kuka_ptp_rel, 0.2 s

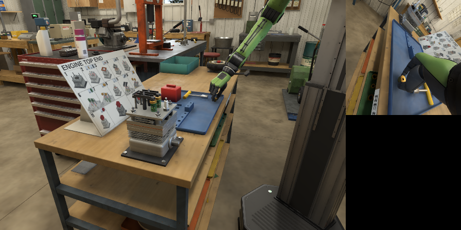R joints -42 39 85 -2 23, 210 -430 844, 9 -23 -97, 98 17 5, 8, tips 15 30 124, 16 62 125, 6 44 65, -10 42 57. Torso joints 923. Base. Camera 969 365 1240, -48 -77 -42, -85 53 -1

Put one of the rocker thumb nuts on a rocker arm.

PTP_REL {A1 -1.81, A2 2.14, A3 2.08, A4 0.36, A5 0.56}
GRIP(0.0)
SET_middle({middle_x 0.0, middle_y 1.0, middle_z -1.8})
SET_ring({ring_x 0.0, ring_y 1.1, ring_z -1.0})
